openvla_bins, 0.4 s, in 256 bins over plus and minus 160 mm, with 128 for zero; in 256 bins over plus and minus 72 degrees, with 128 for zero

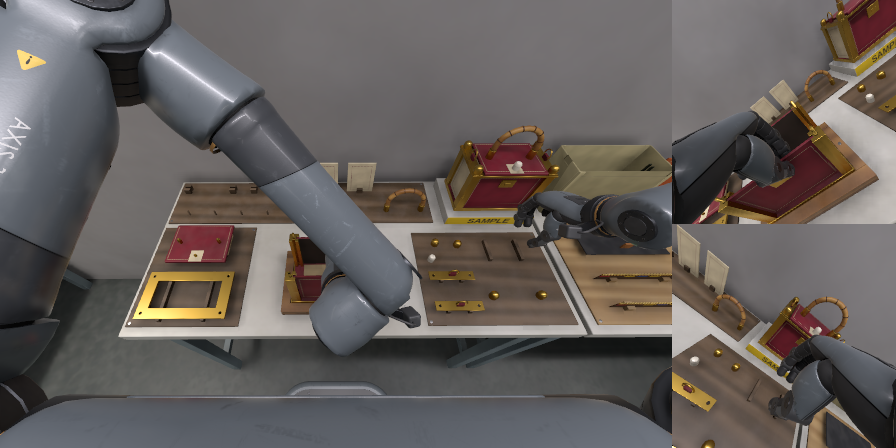R 400 15 571, 0 57 82, -1 -82 57, 32, tips 17 22 123, 26 71 125, 6 71 124, -13 40 66. L 27 107 547, -1 47 88, 1 88 -47, 2, tips 16 -38 124, 24 -56 125, 6 -57 124, -14 -43 57. Base. Head 0 55. Camera 1405, 0 -57 -82

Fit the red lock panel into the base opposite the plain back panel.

128 128 128 128 128 128 87 128 128 128 128 128 128 128 128 128 128 128 128 127 120 118 128 128 128 56 128 137 127 129 120 127 128 120 128 128 129 132 128 128 128 128 128
